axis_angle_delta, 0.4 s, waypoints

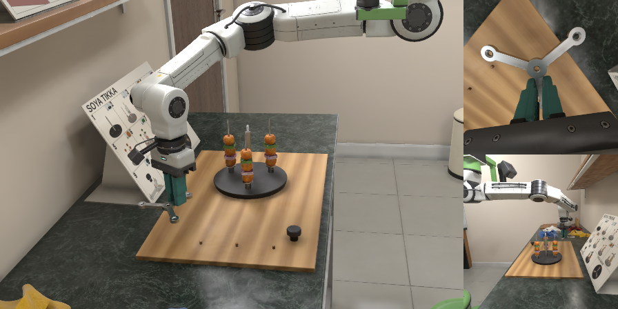R 849 301 906, 0 0 -100, 86 -50 0, 12. Base. Camera 475 1347 1494, 20 -89 -41, -98 -20 -6

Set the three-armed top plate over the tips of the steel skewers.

position: -3.3 -5.6 8.8; rotation: 0.00 -0.03 -1.00 5.6; gripper: 0.0
base: 0.0 0.0 0.0
